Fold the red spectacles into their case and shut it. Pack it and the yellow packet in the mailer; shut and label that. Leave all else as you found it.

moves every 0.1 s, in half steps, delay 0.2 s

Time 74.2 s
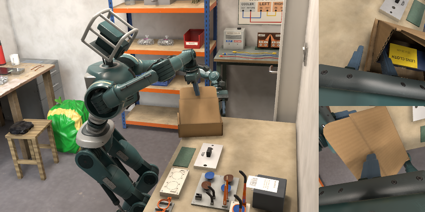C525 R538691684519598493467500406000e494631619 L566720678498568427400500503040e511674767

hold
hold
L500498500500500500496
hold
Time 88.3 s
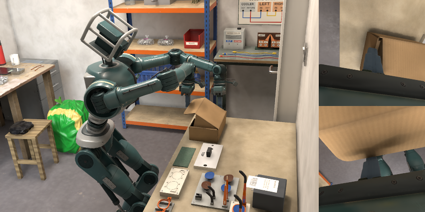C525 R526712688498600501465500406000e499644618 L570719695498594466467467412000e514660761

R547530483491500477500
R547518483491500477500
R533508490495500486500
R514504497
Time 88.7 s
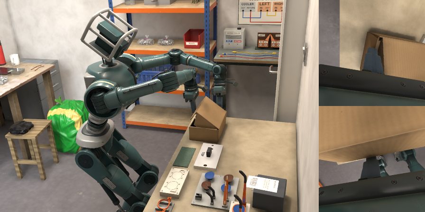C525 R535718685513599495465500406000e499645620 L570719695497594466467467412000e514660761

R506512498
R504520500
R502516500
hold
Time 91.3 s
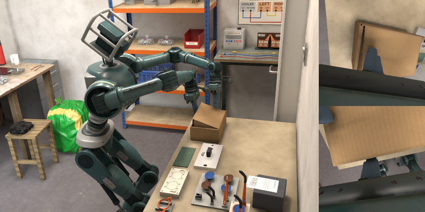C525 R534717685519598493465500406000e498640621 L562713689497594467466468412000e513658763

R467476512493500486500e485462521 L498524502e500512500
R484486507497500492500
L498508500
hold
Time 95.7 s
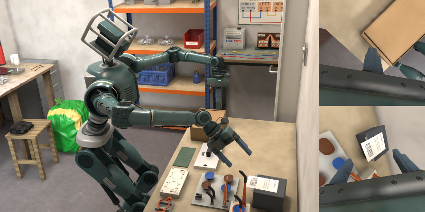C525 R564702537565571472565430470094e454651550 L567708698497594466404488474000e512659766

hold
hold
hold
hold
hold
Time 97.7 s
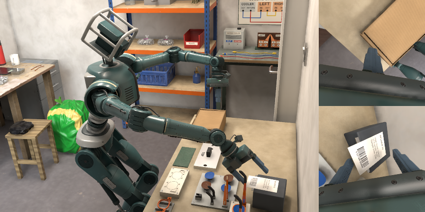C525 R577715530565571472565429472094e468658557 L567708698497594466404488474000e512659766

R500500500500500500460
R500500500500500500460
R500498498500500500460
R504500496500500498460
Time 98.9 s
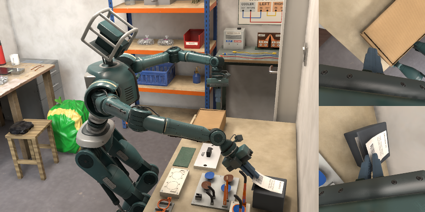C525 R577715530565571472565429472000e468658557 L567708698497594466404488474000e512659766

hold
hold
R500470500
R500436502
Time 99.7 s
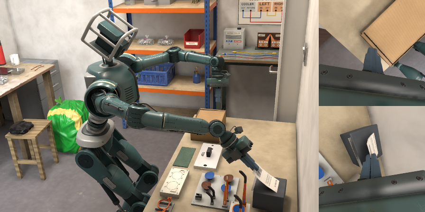C525 R576700532565571472565429472000e465650557 L567708698497594466404488474000e512659766

R481482601e482474497
R481498605500498500500e492478501
R481502607
R481502609
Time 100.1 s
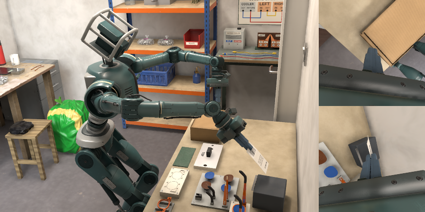C525 R573692551565570472565429473000e462644556 L567708698497594466404488474000e512659766

R481502609502498500500
R481502607
R481502605500498502500e525480524
R481502607e530476530
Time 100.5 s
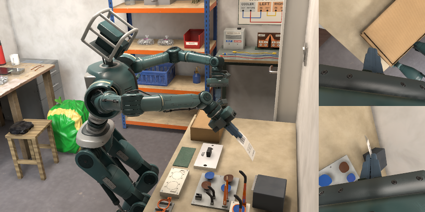C525 R568693575566570474565429473000e464641559 L567708698497594466404488474000e512659766

R479504605500498500500e532480532
R479504605e536484536
R481502605e539482545
R481502607500498502500e543482551
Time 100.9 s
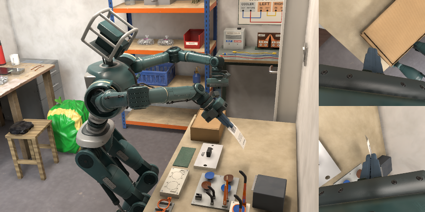C525 R563693599566570474566429475000e472636566 L567708698497594466404488474000e512659766

R481502607e543484555
R479504607e542486561
R481502605500498500500e540488565
R481502607e539490571
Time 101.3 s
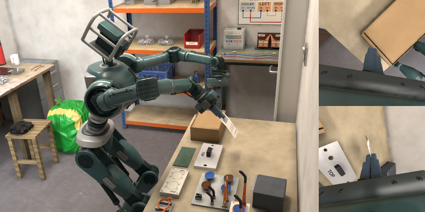C525 R559694623566571475566429475000e481633579 L567708698497594466404488474000e512659766

R481502605502498500500e537492575
R481502605
R481502605500498500500
R479502605
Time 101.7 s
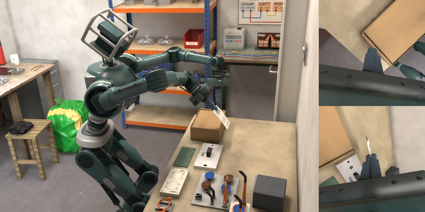C525 R554694646567571476566429475000e490631596 L567708698497594466404488474000e512659766

R482502593500498500500
R487502573
R493500540
R497500514
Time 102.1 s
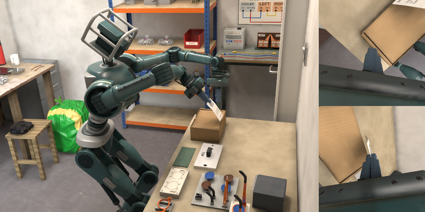C525 R550695668567571476567429476000e494632613 L567708698497594466404488474000e512659766

hold
R500500498
hold
hold
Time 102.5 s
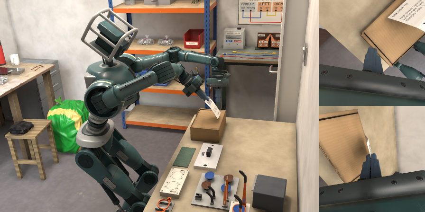C525 R549695671567571477567429476000e494632614 L567708698497594466404488474000e512659766

hold
R502498498
hold
hold
hold
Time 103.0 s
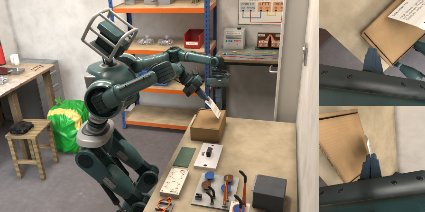C525 R549694671567571477567429476000e494632614 L567708698497594466404488474000e512659766

R498520500500496500500
R496538502500494500500
R488542505500494500500
R480540507
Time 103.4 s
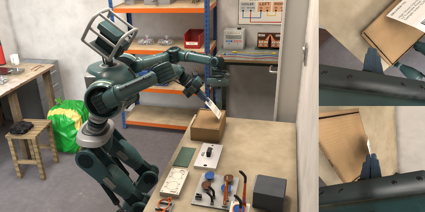C525 R549698671567571478567429478000e495634613 L567708698497594466404488474000e512659766

R475540508
R477538509 L500500496
R482536505 L494502474
R488536503e505512514 L487504447
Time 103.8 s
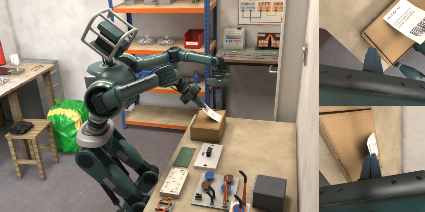C525 R544707673568571479567429479000e497637615 L567708698497594466404488474000e512659766

R492534501 L483506423
R494532502 L478508406
L477508398e518494435
R500504500 L478510402
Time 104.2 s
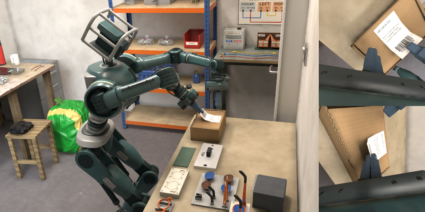C525 R542715673568571479567429479000e498640618 L563709682497594467404488474000e515659757

R500500500 L482524431
L489540459
L497542484
L500532496
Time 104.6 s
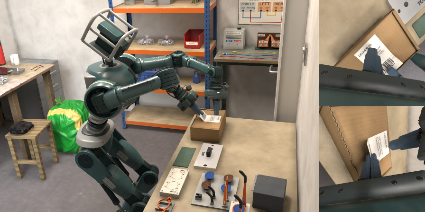C525 R542715673568571479567429479000e498641618 L560715666498594467404488474000e518661745

L500518500
R500500500500500500513
hold
hold
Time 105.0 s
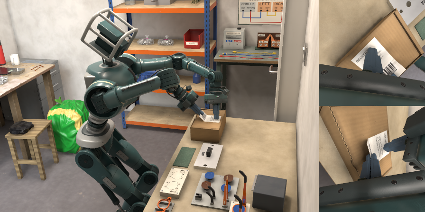C525 R542715673568571479567429479000e498641618 L560717665498594466404489473000e518662745

hold
R498498502
R484490505
R469482508
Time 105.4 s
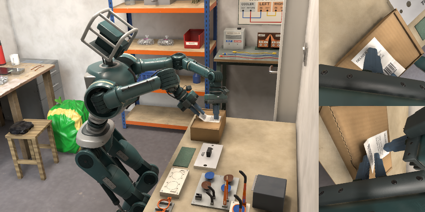C525 R542715673568570479567429479013e498641618 L560717665498594466404489473000e518662745

R451474507
R440468502 L500512500
R437462484 L500500500
R440462464 L496488502
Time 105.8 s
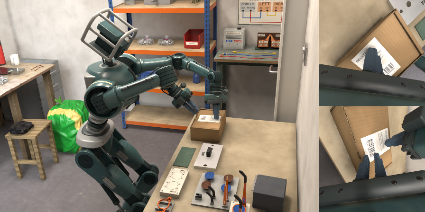C525 R531710675568570479567429479013e497637618 L560717665498594466404489473000e518662745

R450464445 L471480512
R460468433 L447484521e491478546
R472476440 L455504517e494490534
R483484455 L477520509
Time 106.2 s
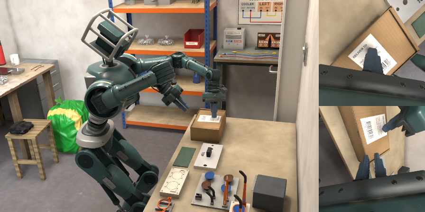C525 R520702663568571480567429479013e492630607 L554714667498594467404489473000e517660750

R492492475 L492524501
L498520500
L500514500
L500512500
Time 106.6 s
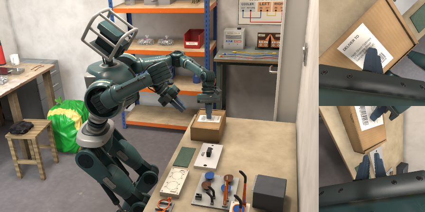C525 R517699657568571479567429479013e490628601 L551718668498594466404489473000e517661753

R502502498 L500498500
L496486502
L471480510
L449484519
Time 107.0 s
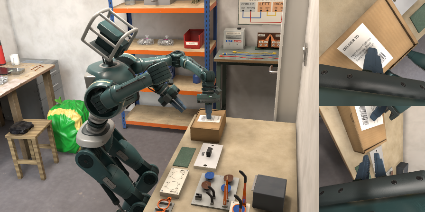C525 R518699657567571479568429479013e490628601 L550717668498594467404488474000e517660753

L457504517
L477520509
L492526503e500502500
L498520500e500502500
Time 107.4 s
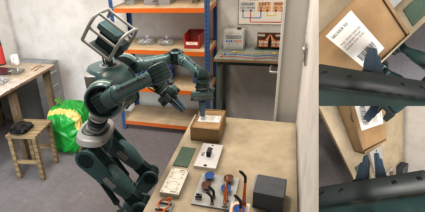C525 R517699657568571479567429479013e490628601 L542717671498594467404489473000e515660759

L500512500500502500500
hold
hold
hold
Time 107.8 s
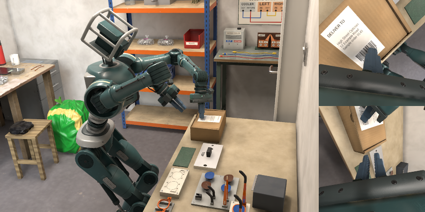C525 R517699657568571479567429479013e490628601 L542718671498594466404489474000e515660759

R502502500500500500537 L500488500502500502540
L504464502502500502540
R500500500 L517442515500500500540
L530438534500500500540
L547452555500500500533
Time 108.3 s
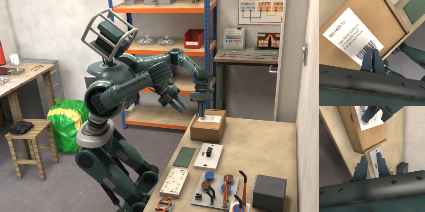C525 R518700657568571479567429479031e490628601 L542713672497594467404488474013e514657760

L560464568e486486529
L563470572
L563470572
L564472570500500498500
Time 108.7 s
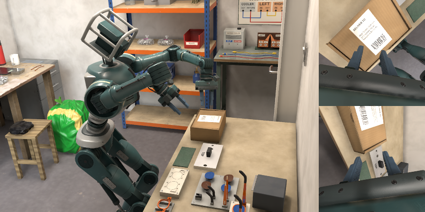C525 R518700657568571479567429479050e490628601 L553702685497594467404488474049e512654766

L562472568
L552476560
L539482545
L521490523
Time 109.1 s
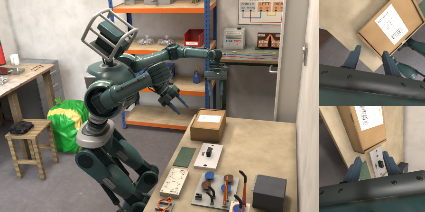C525 R518699657568571479567429479050e490628601 L567696701498594466404488474050e511654767

hold
L500500500
hold
hold
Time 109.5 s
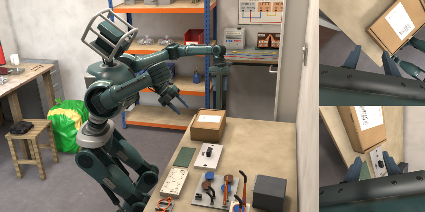C525 R518699657568571479567429479050e490628601 L570694705498594466404488474050e511654767

hold
hold
hold
hold
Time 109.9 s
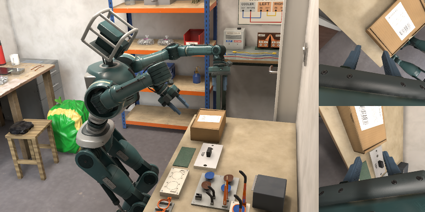C525 R518699657568571479567429479050e490628601 L570694705498594466404489474050e511654767

hold
hold
hold
hold
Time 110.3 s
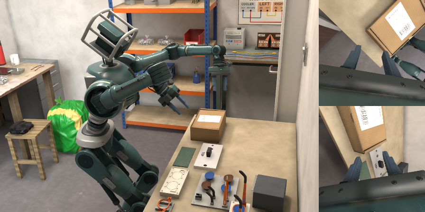C525 R518699657568571479567429479050e490628601 L570694705498594466404489474050e511654767

done
